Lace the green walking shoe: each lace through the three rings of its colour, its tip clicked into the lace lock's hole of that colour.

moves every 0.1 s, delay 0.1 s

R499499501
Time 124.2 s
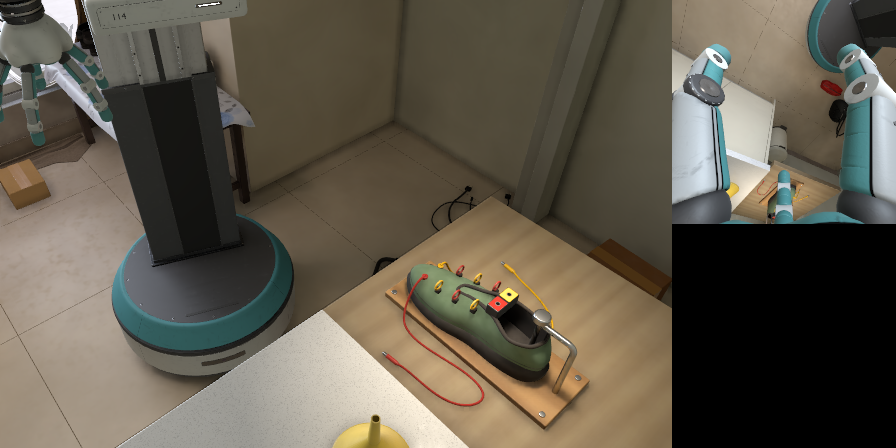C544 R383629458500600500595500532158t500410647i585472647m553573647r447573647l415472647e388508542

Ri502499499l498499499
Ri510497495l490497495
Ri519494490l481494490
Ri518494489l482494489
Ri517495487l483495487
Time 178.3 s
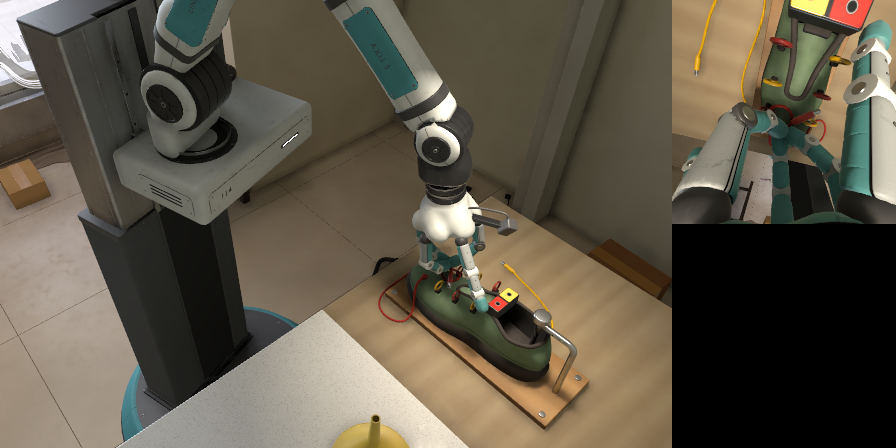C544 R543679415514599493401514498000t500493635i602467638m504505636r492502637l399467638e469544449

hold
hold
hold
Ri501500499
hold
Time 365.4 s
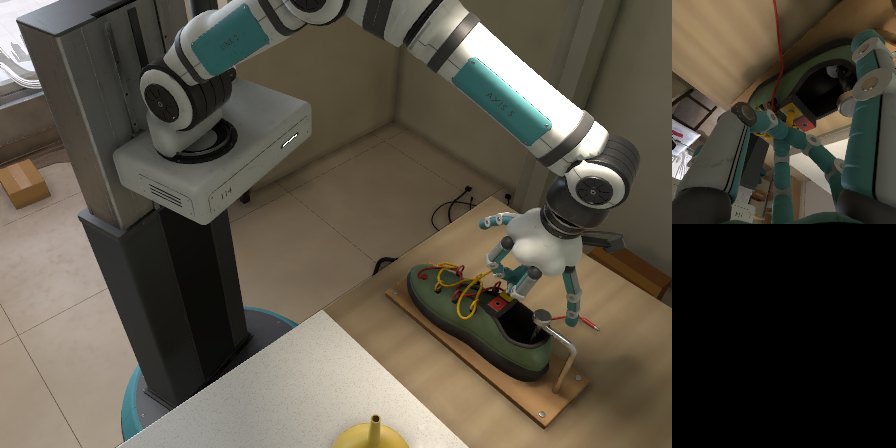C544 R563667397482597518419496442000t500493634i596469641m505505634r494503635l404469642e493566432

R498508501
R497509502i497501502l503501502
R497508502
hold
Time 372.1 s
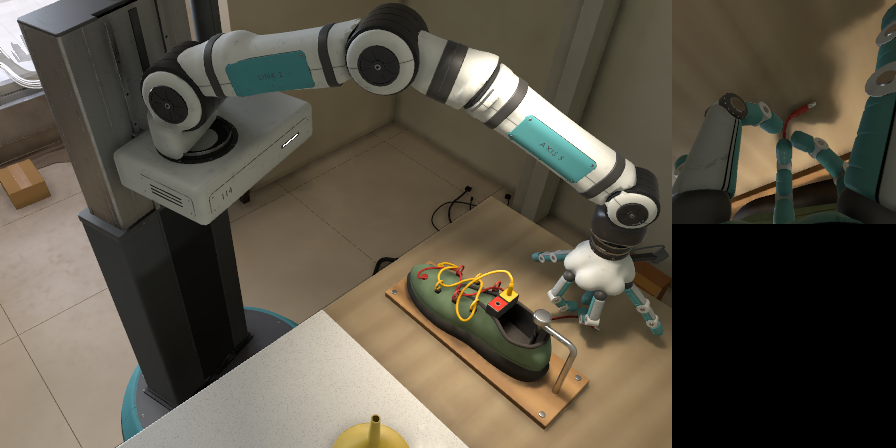C544 R602699408500600500427500431016t500484633i613463629m509513633r491513633l388463629e513594438

R498502499500489500500
R498503498500486500500
R497504498500485499500
R497504498500484499500
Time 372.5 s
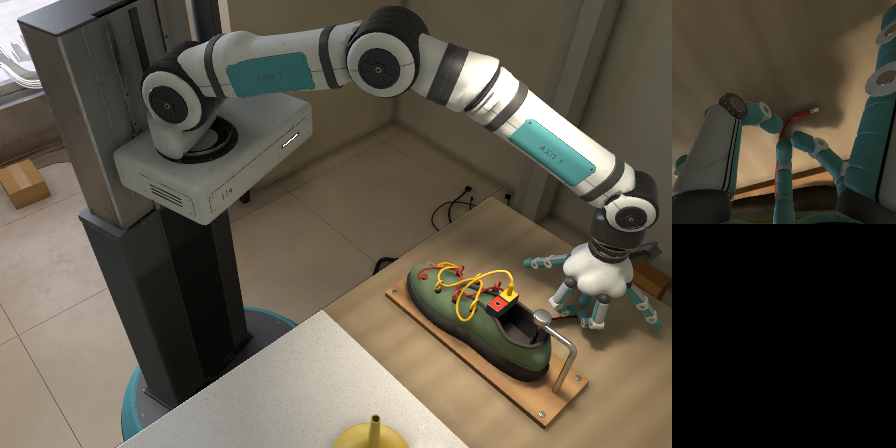C544 R602701407500600500441500419016t500484633i613463629m509513633r491513633l388463629e514595438

R497504498500484500500
R498505498500485500500
R498505498500489500500
R498505499500494500500
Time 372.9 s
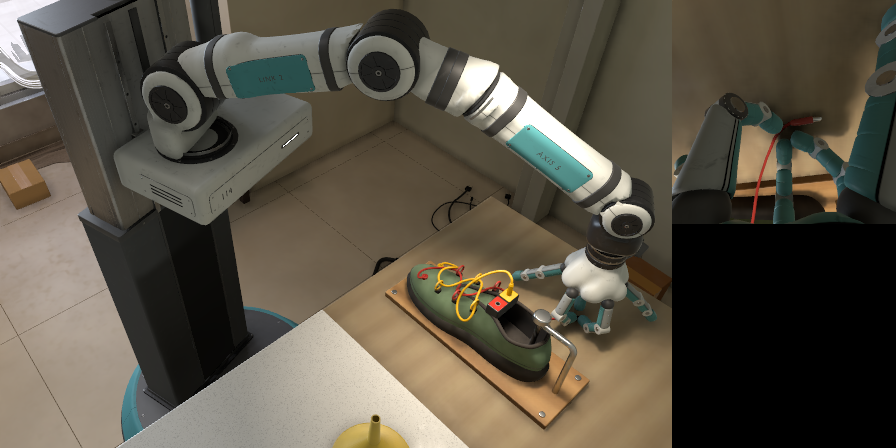C544 R601703407500600500461500408016t500484633i613463629m509513633r491513633l388463629e514596437

R498505500500497500500
R499504500
hold
hold
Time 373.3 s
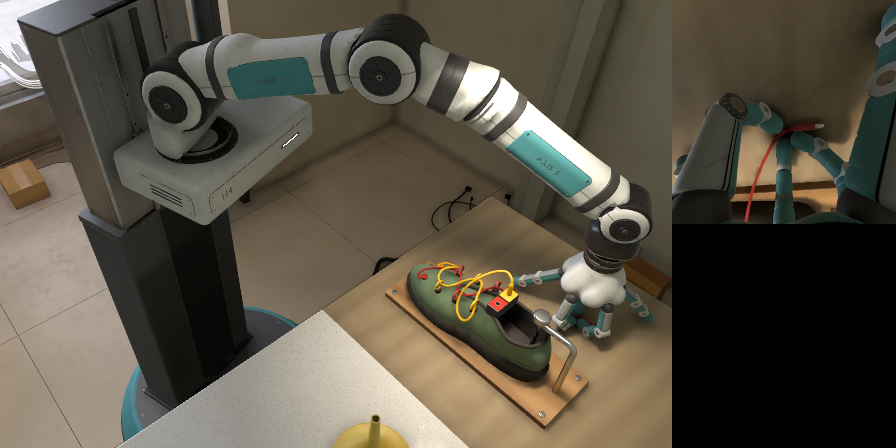C544 R601705406500600500465500406016t500484633i613463629m509513632r491513633l388463629e514597437

Rt500502500m499499500r501498500
Rt500505500m497496500r503496500
Rt500505500
R498500500t500505500m497496500r503496500
Rt500505500m497496500r503496500
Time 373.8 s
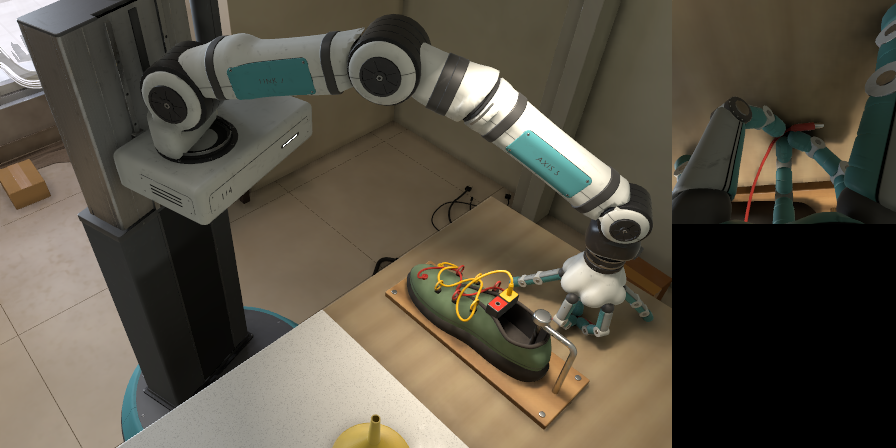C544 R601705406500600500465500406007t500489632i613463629m507510633r493510633l388463629e514597437

Rt500505500m497496500r503496500
Rt500505500m496495501r504496501
Rt500506499m495494501r505495501
Rt500501499m495494500r506494500
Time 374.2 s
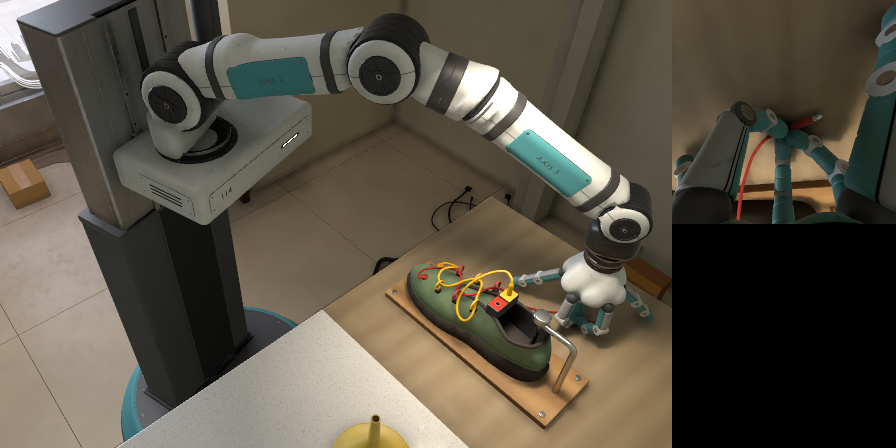C544 R601705406500600500465500406001t500493635i613463629m506507635r494506635l388463629e514597437

Rm497497498r506494498
Rt500505495i499501501m496496496r504497496
Rt500507495i496501504l503501502
Ri495502504l504502504
